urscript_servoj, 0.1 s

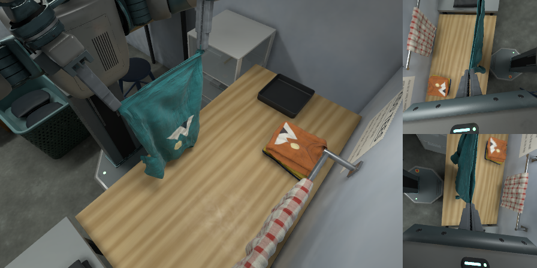R joints 114 39 -67 125 -68 96 4, 449 -115 1249, 25 21 -94, 97 -5 25, 2. L joints 103 49 -54 124 116 -101 -171, 449 186 1250, 18 -31 -93, -96 -28 -9, 4. Torso joints 705. Base. Camera 822 -233 1608, -38 43 -82, 75 67 0
servoj([1.9880, 0.6776, -1.1745, 2.1839, -1.1811, 1.6832, 0.0719]) # right
rq_move(252) # right
servoj([1.7969, 0.8534, -0.9506, 2.1556, 2.0300, -1.7686, -2.9785]) # left
rq_move(247) # left
set_torso([0.705])
set_base([0.000, 0.000, 0.0000])

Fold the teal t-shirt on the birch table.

servoj([1.9875, 0.6773, -1.1757, 2.1818, -1.1813, 1.6858, 0.0686]) # right
rq_move(255) # right
servoj([1.6886, 0.7899, -0.7956, 2.1501, 2.0081, -1.8799, -3.0179]) # left
rq_move(243) # left
set_base([0.000, 0.000, -0.0002])
